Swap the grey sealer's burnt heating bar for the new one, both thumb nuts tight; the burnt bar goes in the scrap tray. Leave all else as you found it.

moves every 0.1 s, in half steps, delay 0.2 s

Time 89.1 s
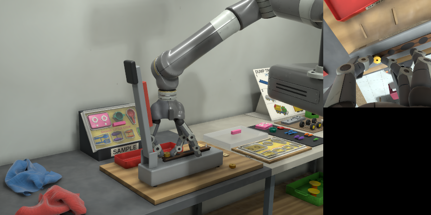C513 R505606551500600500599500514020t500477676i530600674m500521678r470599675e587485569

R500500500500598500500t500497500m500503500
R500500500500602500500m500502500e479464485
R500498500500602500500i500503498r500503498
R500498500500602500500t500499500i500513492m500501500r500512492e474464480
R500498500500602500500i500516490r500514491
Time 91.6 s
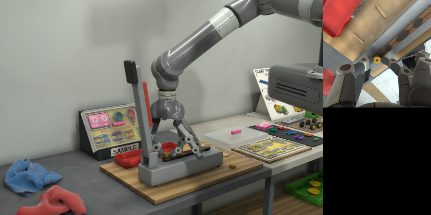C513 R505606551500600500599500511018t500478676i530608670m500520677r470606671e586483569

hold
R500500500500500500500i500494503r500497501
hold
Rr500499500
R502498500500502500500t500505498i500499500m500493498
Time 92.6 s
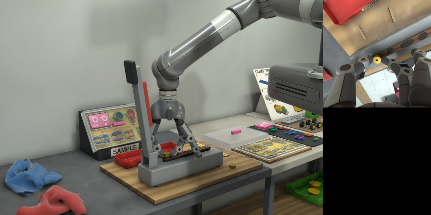C513 R505606551500600500600500495022t500476676i530600674m500521678r470599675e586483568

R500498500500602500500
R500498500500602500500t500498500i500511493m500501500r500512493e472464480
R500498498500602500500i500516490m500501500r500516490
R500500500500604500500i500516489m500501500r500516490e472468478
R500500500500596500500i500513490m500501500r500514490
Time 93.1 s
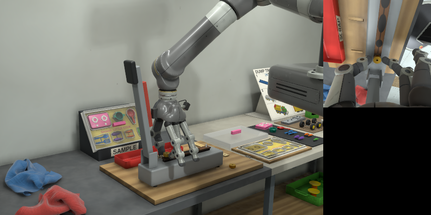C513 R505606551500600500550501414027t500473676i530609669m500524678r470607670e579472563

R502500500500556500500i500510492r500511491
R502498500500516500500r500508493
Ri500504497
hold
Rt500506500m500495500
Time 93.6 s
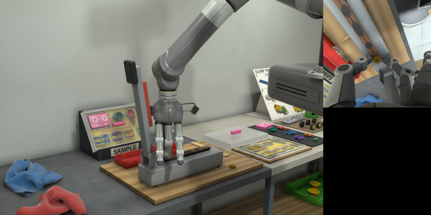C513 R505606551499600501507501400028t500473676i530624657m500525678r470623658e575467560

R500500500500494498500r500501499
R500500500500488500500
R500500500500484500500t500503499i500499501m500496499r500499501
R500500500500474500500t500506498i500495504m500491497r500494505
R500500500500442500500t500509496i500493506m500486494r500493506
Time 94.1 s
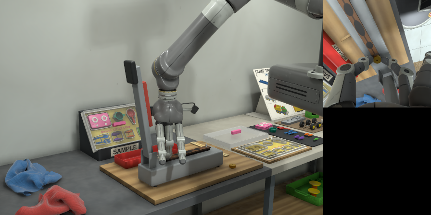C513 R505606551500600500518500402020t500477676i530624657m500521678r470624657e576468561

R500500500500412500500i500493506m500487495r500492506e528534524
R500500500500400500500t500509497i500492506m500487496r500492506
R500500500500398500500t500510497i500492506m500487496r500492506
R500498500500398500500i500492506r500492505e528540520
R500498500500398500500i500492505m500486495r500492505
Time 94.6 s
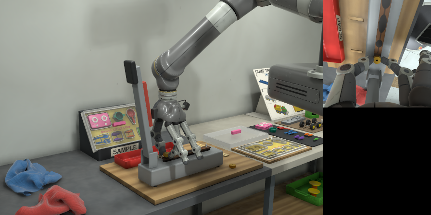C513 R505606551500600500586500450018t500478676i530613667m500520678r470612667e582476566

R500500500500398500500i500492505r500492505
R500500498500408500500t500509497m500487496r500492505e520534513
R502500500500446500500t500508497i500494503m500488496r500492505
R502500500m500489496r500493504
Rt500507497i500495502
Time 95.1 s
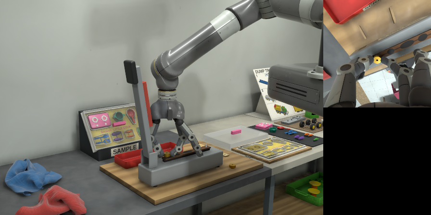C513 R505606551500600500598500520018t500478676i530604672m500520678r470601674e587486569

Rt500507498i500495502m500490497r500498501
Rt500505499i500497501m500493498
R500500500498506500500t500502500i500501500m500498500r500501500
R500500500498518500500t500499500i500503499m500501500
R502500500500554500500t500498500i500503499m500502500
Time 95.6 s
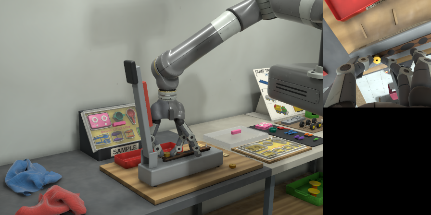C513 R505606551500600500598500519019t500477676i530598675m500520678r470598676e587485569

R502500500502588500500t500497500m500503500e482468489
R500500500500600500500t500497500m500503500
R500500500500602500500t500498499e477464484
R500498500500602500500i500504497r500505497
R500498500500602500500i500514491m500501500r500515490e474464480
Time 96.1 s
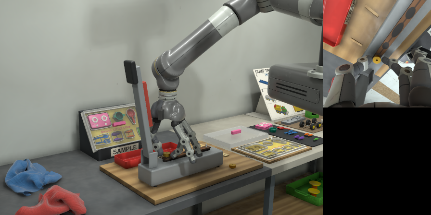C513 R505606551500600500584500445026t500474676i530601674m500524678r470598676e583477566

R500498500500604500500t500499500i500516490r500517489
R500500500500604500500i500515490m500501500r500518487e470468477
R500500500500570500500i500511491r500513490
R500500500500526500500i500508494r500509493
hold
